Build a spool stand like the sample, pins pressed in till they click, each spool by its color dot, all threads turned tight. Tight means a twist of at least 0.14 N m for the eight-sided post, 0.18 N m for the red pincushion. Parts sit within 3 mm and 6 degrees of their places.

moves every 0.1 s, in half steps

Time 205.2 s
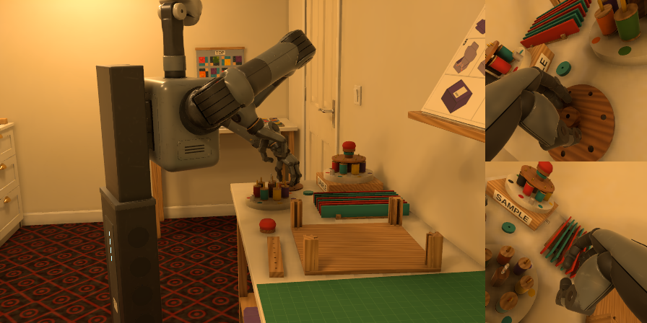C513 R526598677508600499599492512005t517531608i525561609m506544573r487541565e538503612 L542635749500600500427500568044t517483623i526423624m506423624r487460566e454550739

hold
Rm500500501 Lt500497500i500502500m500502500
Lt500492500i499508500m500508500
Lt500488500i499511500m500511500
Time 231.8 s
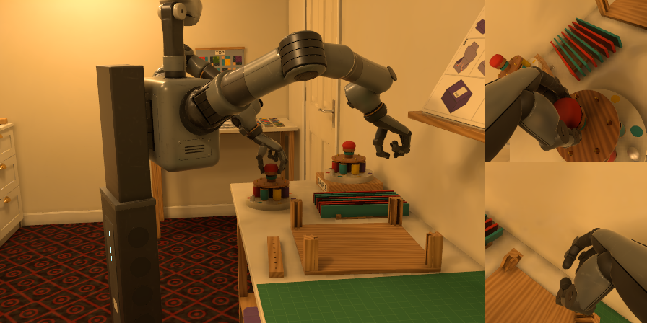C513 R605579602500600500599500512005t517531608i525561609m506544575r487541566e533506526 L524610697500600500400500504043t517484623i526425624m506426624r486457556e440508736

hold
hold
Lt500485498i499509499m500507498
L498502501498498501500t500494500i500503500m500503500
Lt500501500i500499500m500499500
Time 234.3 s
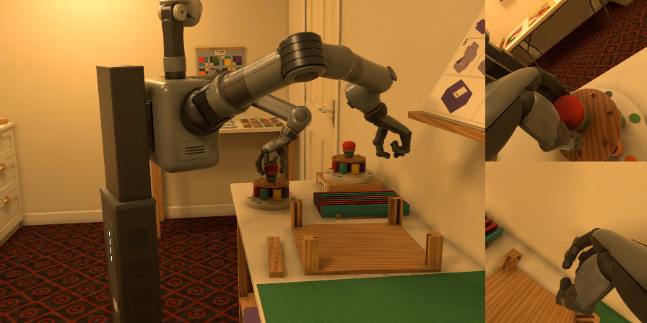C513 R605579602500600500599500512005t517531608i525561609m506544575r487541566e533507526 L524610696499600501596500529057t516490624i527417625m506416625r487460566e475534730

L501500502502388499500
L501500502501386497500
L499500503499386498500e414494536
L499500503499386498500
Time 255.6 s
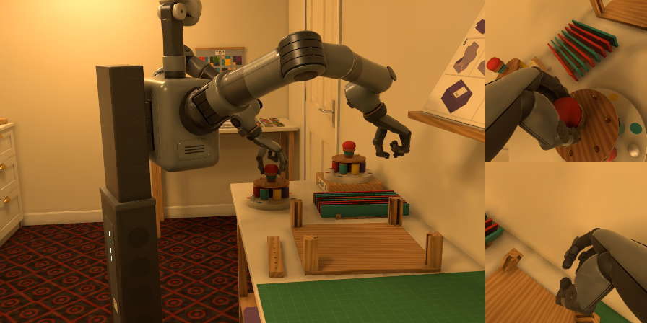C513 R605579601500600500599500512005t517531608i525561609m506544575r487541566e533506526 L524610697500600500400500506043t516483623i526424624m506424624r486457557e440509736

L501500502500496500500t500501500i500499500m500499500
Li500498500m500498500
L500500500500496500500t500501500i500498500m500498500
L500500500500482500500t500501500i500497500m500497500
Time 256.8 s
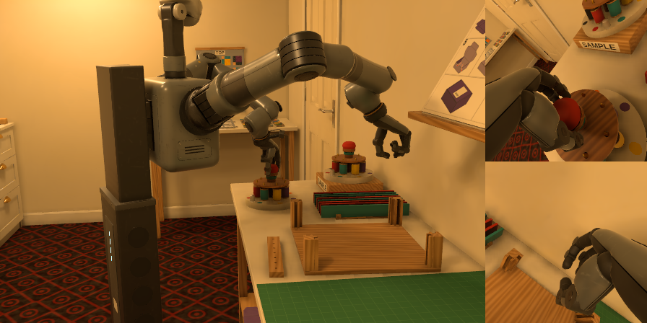C513 R605579602500600500599500512005t517531608i525561609m506544575r487541566e533506526 L524610697501600499475499403056t517490624i527417624m506417624r487459566e468518732

L501500497501382502500
L501502497501382502500
L500500500501382502500
L500500500500382500500e520532491
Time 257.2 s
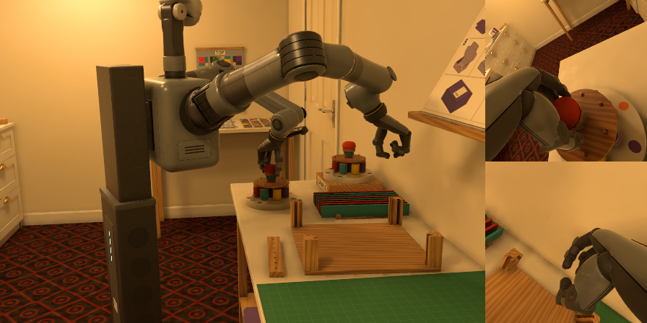C513 R605579601500600500599500512005t517531608i525561609m506544575r487541566e533506526 L524610697500600500559500419057t517490624i527417624m506417624r487460566e480527726

L500500500500384500500
L503500501500384500500
L501502502500382500500e483526514
L499500503500382500500
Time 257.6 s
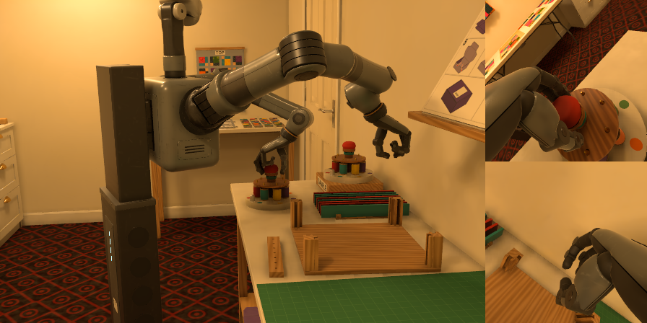C513 R605580602500600500599500512005t517531608i525561609m506544575r487541566e533507526 L524610697499600500600501494057t517490624i527417624m506417624r487460566e479533728

L501500502501382497500
L499500503501382497500
L499500503499384498500
L498500501499382498500
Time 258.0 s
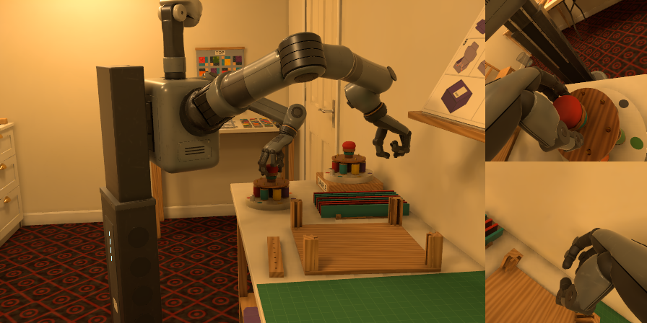C513 R605579602500600500599500512005t517531608i525561609m506544575r487541566e533507526 L525610697500600500569500573057t517490624i527417624m506417624r487460566e467536735

L498500501499382498500
L497500502499382498500
L496500500502384499500
L497500499502398499500e415470512
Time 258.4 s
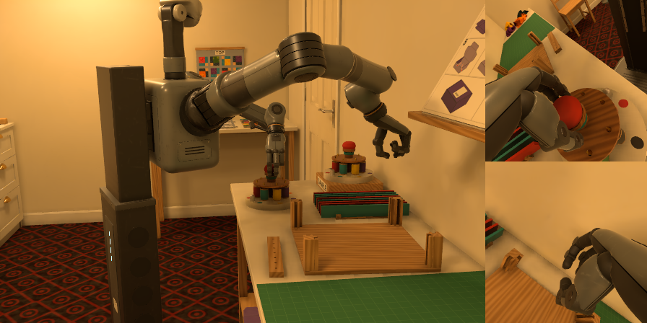C513 R605579602500600500599500512005t517531608i525561609m506544575r487541566e533507526 L524610698499600501488499599057t517490624i527417624m506417624r487460566e447534741

L497498499499418498500
L499498498498452497500
L501500497501482497500
R502500499
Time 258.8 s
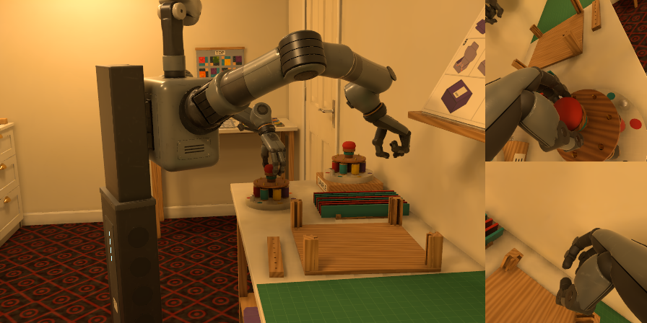C513 R605579602500600500599500512005t517531608i525561609m506544575r487541566e534506526 L524610698500600500451500587057t517490624i527417624m506417624r487460566e438531742

hold
R500500500 L497500499t500498500i500502500m500501500
Lt500493500i499507500m500507500
L496500498t500488500i499512500m500512500
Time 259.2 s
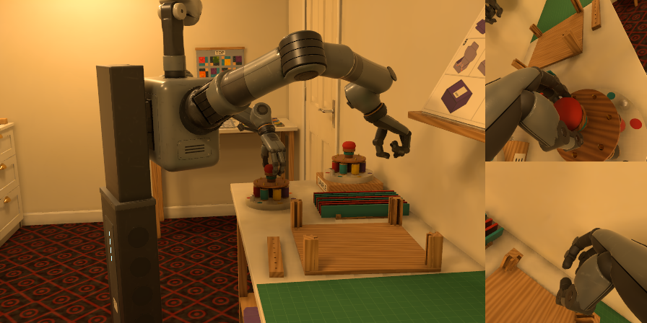C513 R605579602500600500599500512005t517531608i525561609m506544575r487541566e533506526 L524610698500600500451500587052t517488624i527420624m506419624r487460566e438530742

L496500498500502500500t500489500i499510500m500511500
Lt500497500i500499500m500499500
Lt501490498i500502499m500500498r500500498
L499502498500502500500t502482497i500506499m500504498r500500497
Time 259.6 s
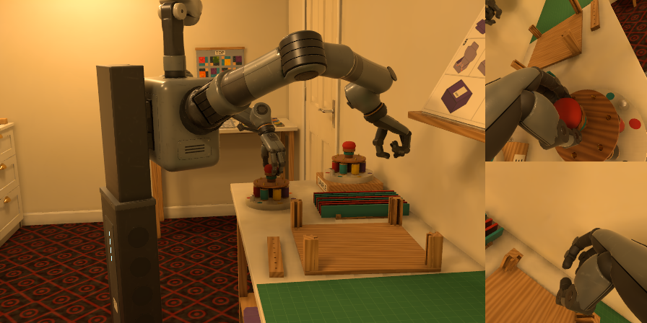C513 R605580602500600500599500512005t517531608i525561609m506544575r487541566e533506526 L524610697500600500452500588045t516485624i526423625m506424624r487460566e437530742

L499500498500522500500m500506498
R500498500 L499500498500550500500t502481497i499510499m500509499r500500497
L501500497500578500500i499511498m500509498r500500497
R501500497 L501500497500598500500
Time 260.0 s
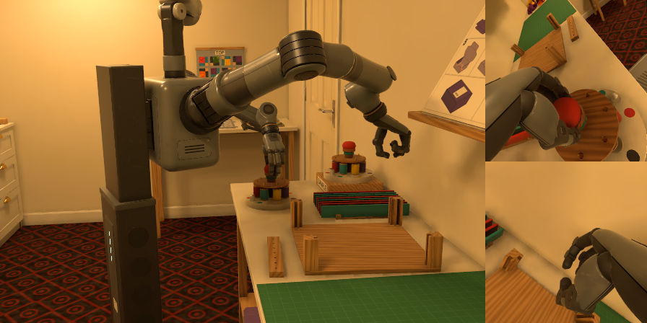C513 R605579602500600500599500512005t517531608i525561609m506544575r487541566e534506526 L524610697500600500483500599042t516483624i526424625m506425624r487460562e444533741

L499500498498610501500r500500497
L499500498500612500500e595510473
R500500500 L499500498501610502500
L499500498501612502500r500499498
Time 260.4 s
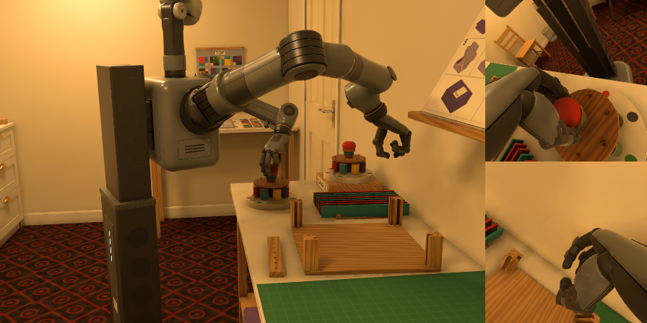C513 R605579602500600500599500512005t517531608i525561609m506544575r487541566e533506526 L524610697501600500559500580042t516483624i526425624m506425624r487460559e463536737

L497500499501612502500
L498500501500612500500
L498500501500612500500t502480496r500499499
R498498501 L498500501503610501500e540472473
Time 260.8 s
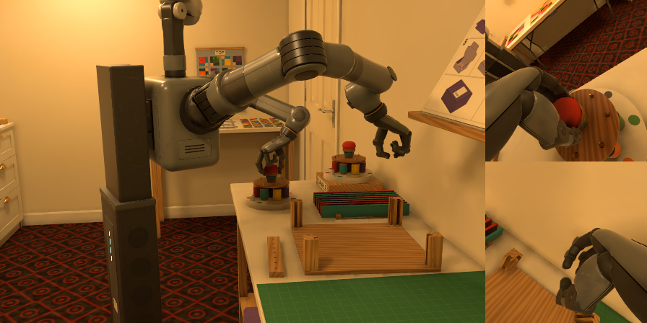C513 R605580601500600500599500512005t517531608i525561609m506544575r487541566e534506526 L524610697501600499599500511042t517483624i526425624m506425624r487458557e476535730

L498500501503612501500
L498500501501612502500
L499500503500610500500
L499500503500610500500
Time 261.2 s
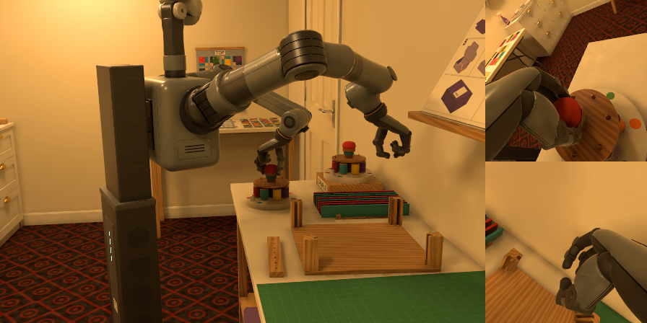C513 R605579601500600500599500512005t517531608i525561609m506544575r487541566e534506526 L524611697500600500576499435042t517483624i526425624m506425624r487458557e480528727

L499500503500610500500e485456502
L499500503501610502500
L499500503501606502500
L499500503500602500500
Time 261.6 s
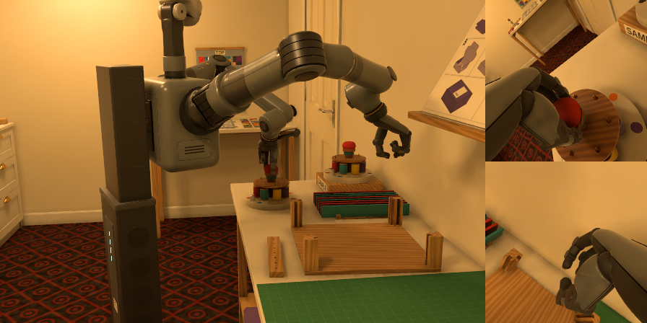C513 R605579601500600500599500512005t517531608i525561609m506544575r487541566e533506526 L524610697500600500514500401042t517483624i526425624m506425624r487458557e474519729

L499500503500590500500
L501500502500580500500
L501500502500568500500
L500500500500560500500
